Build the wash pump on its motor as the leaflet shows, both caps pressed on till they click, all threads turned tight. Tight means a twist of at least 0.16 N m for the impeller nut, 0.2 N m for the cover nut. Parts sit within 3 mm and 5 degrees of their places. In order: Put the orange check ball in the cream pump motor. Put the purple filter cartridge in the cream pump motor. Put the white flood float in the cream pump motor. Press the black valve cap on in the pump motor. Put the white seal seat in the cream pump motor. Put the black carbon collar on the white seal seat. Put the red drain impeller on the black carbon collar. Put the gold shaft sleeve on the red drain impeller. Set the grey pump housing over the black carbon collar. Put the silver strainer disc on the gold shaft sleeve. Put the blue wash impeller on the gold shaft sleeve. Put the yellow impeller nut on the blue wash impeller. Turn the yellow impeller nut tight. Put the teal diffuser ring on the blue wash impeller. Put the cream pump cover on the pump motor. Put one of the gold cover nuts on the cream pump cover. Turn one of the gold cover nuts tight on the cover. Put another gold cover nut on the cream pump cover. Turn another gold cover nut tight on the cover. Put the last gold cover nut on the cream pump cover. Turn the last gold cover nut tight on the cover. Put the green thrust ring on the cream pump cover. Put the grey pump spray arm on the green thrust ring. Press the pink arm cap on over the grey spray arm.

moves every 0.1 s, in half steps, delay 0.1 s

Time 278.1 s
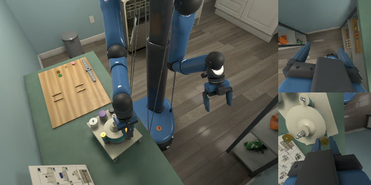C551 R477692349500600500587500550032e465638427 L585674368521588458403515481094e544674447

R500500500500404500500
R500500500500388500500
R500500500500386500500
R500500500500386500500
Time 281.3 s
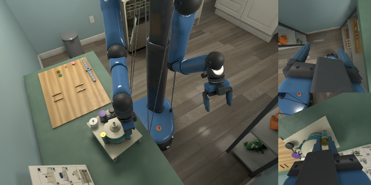C551 R477692349500600500517500402025e465638427 L585674368521588458403515481094e544674447

R500500500500614500500
R500500500500614500500
R500500500500612500500
R500500500500612500500
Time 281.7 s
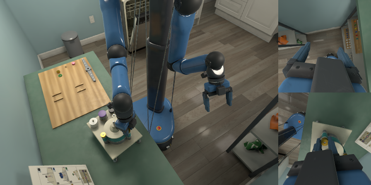C551 R477692349500600500436500423025e465638427 L585674368521588458403515481094e544674447

R500500500500614500500
R500500500500614500500
R500500500500614500500
R500498500500614500500
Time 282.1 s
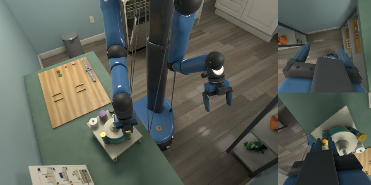C551 R477692349500600500400500499025e465639427 L585674368521588458403515481094e544674447

R500498500500612500500
R500498500500612500500
R500498500500614500500
R500498500500614500500
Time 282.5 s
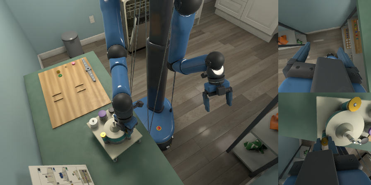C551 R477692349500600500434500575025e465639427 L585674368521588458403515481094e544674447

R500498500500614500500
R500498500500614500500
R500498500500614500500
R500498500500614500500
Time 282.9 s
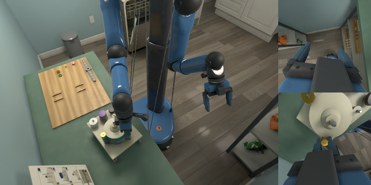C551 R477692349500600500515500599025e465639428 L585674368521588458403515481094e544674447

R500498500500614500510
R500498500500614500507
R500498500500606500500
R500498500500564500500
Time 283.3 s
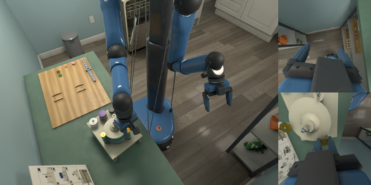C551 R477692348500600500584500554034e465639427 L585674368521588458403515481094e544674447

R499500502500522500500
hold
hold
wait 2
R500500500500452500500
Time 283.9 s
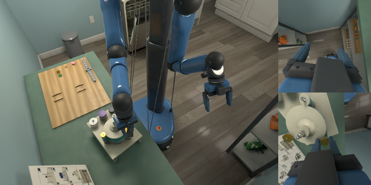C551 R477692349500600500589500546032e465639428 L585674368521588458403515481094e544674447

R500500500500404500500
R500498500500388500500
R500498500500386500500
R502498501500386500500
